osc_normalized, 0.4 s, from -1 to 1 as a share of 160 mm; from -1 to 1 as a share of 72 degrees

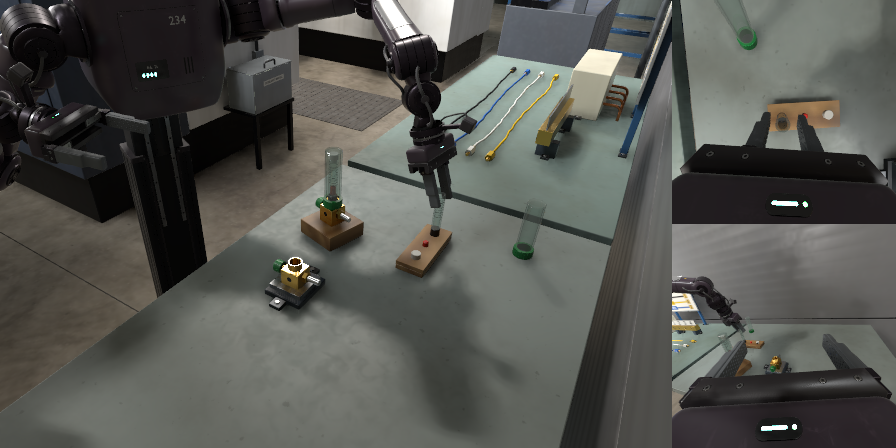R 438 -180 300, 74 66 -9, 66 -75 -5, 110. L 619 372 115, 35 9 -93, 26 -97 0, 38. Base. Camera 1200 -312 628, -67 49 -56, 57 82 2

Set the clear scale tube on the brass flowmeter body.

[0.000, 0.000, 0.000, 0.000, 0.000, 0.000, -1.00, 0.000, 0.001, -0.054, 0.000, 0.000, 0.000, 0.31, 0.000, 0.000, 0.000]
